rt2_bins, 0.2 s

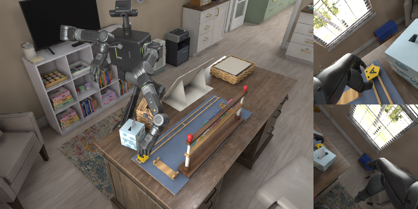R 430 76 1147, 0 0 -100, 100 0 0, 96, tips 15 -12 123, 21 106 124, 4 106 125, -13 107 122, -28 104 102. L 609 436 842, -4 -8 -100, -95 31 1, 30, tips 14 -15 124, 15 -78 125, 6 -43 74, -10 -40 66, -22 -39 59. Base. Camera 1325 866 1838, -70 -35 -62, -43 90 -1

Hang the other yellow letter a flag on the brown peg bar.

0 128 128 128 128 128 128 0 128 128 128 128 128 128 128 128 128 128 128 128 128 128 128 134 121 124 120 130 128 175 128 128 128 128 128 128 128 128 128 128 128 128 128 128 128 128 128 128
